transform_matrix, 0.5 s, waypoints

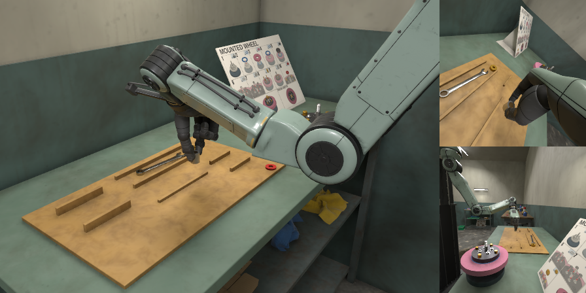R 616 125 102, 1 -2 -100, 42 -91 2, 7, tips 19 37 149, 21 72 150, 8 54 76, -14 51 68. Base. Camera -116 556 493, 75 -52 -41, -57 -83 0
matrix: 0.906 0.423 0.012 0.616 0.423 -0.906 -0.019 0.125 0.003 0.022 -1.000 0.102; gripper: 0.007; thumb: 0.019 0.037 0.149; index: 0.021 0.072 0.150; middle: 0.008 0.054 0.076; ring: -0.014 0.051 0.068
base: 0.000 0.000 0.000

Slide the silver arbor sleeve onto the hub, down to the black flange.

matrix: 0.951 0.308 0.008 0.613 0.308 -0.951 -0.029 -0.062 -0.002 0.030 -1.000 0.140; gripper: 0.000; thumb: 0.021 0.054 0.144; index: 0.024 0.056 0.145; middle: 0.008 0.053 0.077
